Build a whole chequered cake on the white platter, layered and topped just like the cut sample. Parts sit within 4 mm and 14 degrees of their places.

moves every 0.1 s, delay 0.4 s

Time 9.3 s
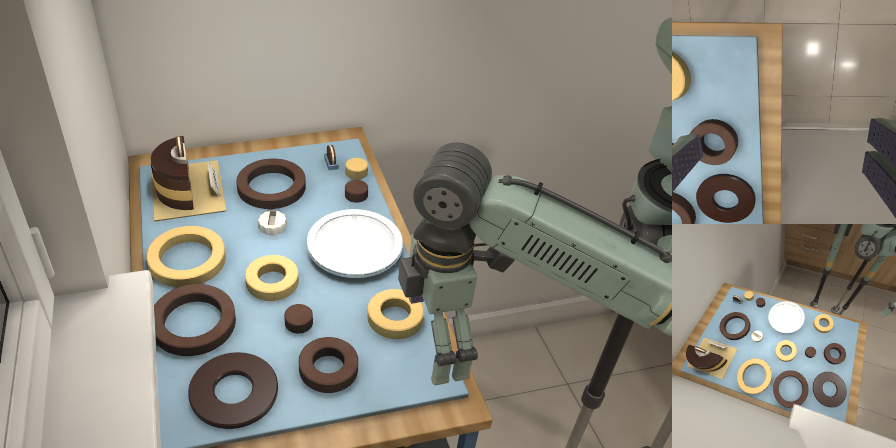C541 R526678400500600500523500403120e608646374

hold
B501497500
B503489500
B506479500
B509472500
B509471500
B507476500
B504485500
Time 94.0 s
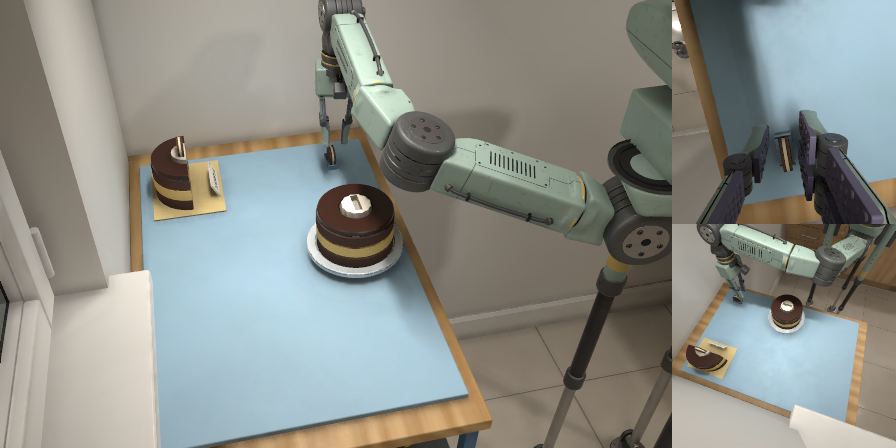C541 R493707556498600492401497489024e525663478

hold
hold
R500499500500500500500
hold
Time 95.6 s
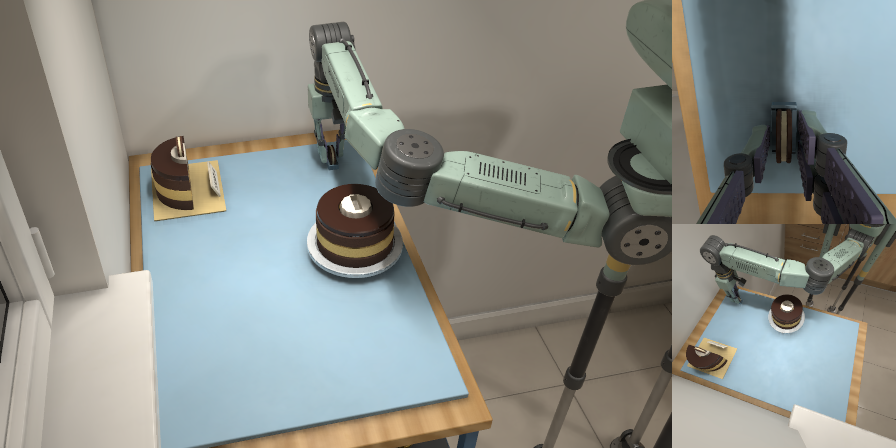C541 R492723564500600500403500477017e523672480

R500480498e502487500
R501467491e503480493
R503460482e502479486
R505460471e502480473
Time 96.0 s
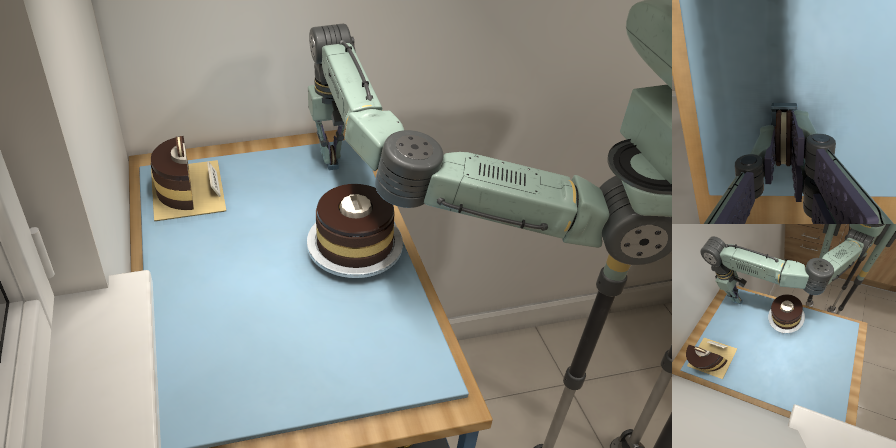C541 R491722564500600500403500477011e524672480

R506465463e502482465
R507471456e502486459
R508475453e504489456
R508480451e506491454
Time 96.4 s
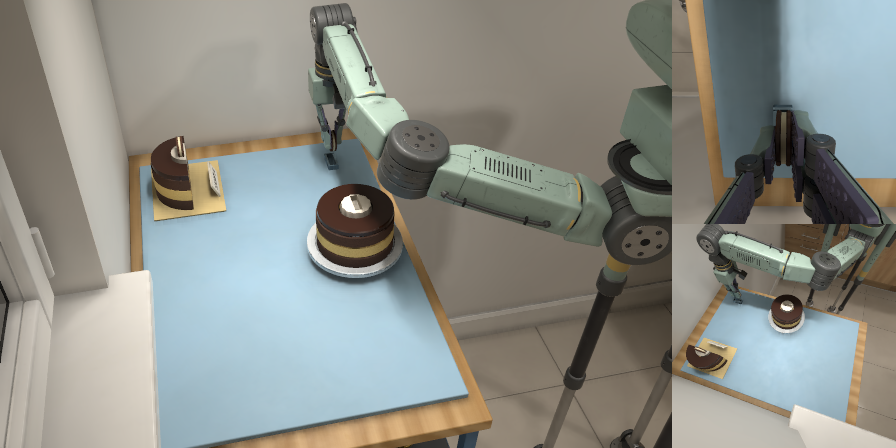C541 R493707557500600500403500477011e525663474

R508483451e508493455
R508486449e510495454
R509489448e512498454
R509492447500499499500e514501453
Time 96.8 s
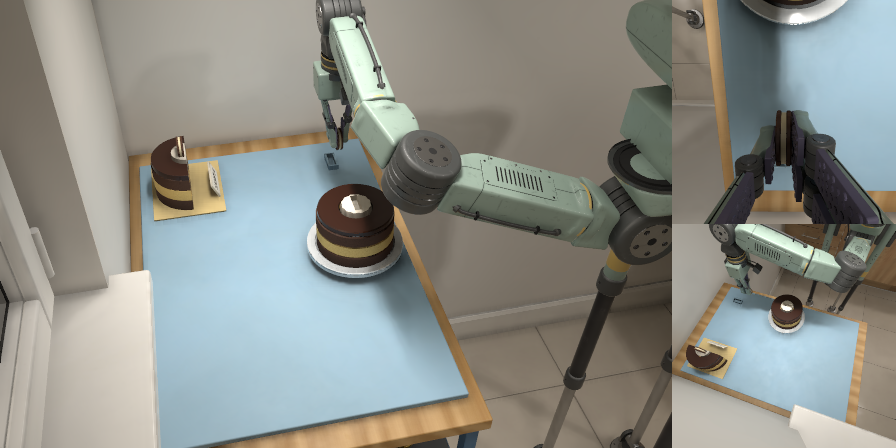C541 R496696538499600500403499477011e526658456

R509496448e517501454
R508501451e522493457
R507504457e523492462
R505506469e516497474
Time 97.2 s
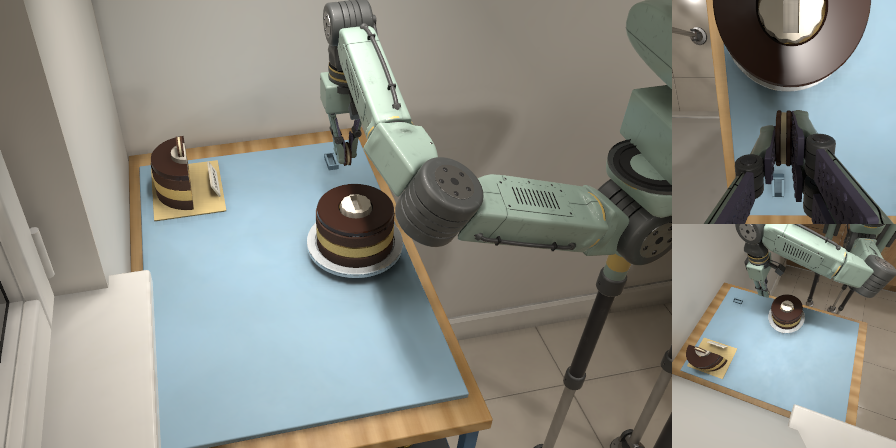C541 R500691517499600500403499477011e532657437

R503507480
R502505491
hold
R500500500
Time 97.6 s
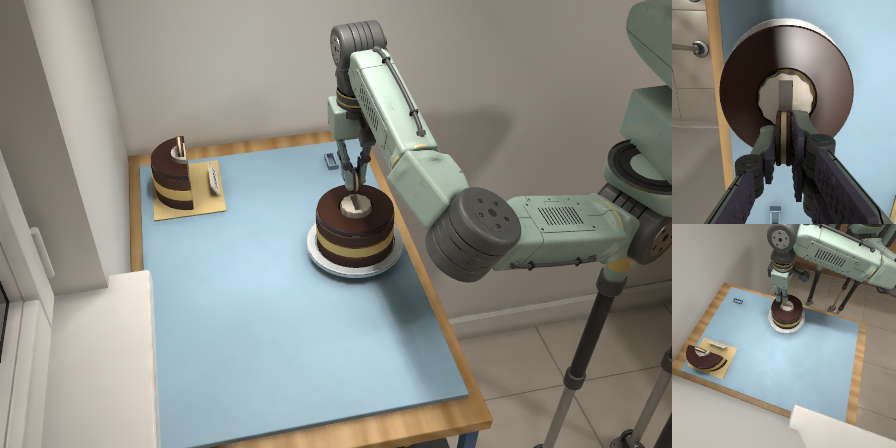C541 R503692500499600500403500476011e540655421

hold
hold
R500501500
R499503500
R499504500
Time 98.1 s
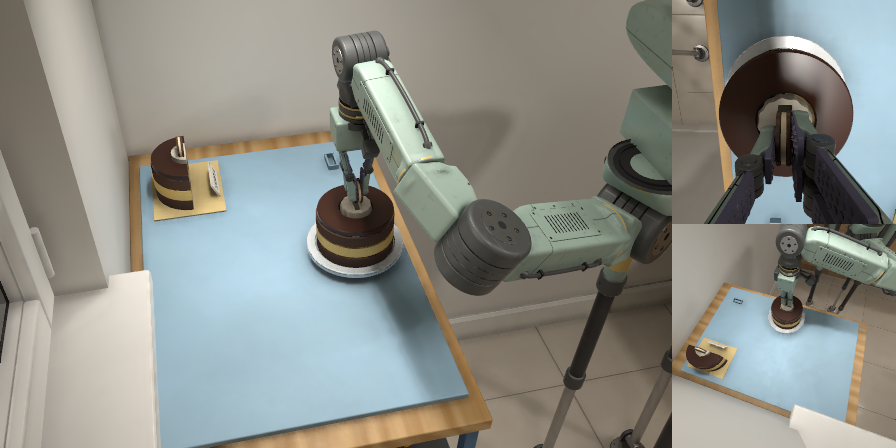C541 R504694497500600500403500476011e541656419

R499505500
R500506500
R500506500
R500506500
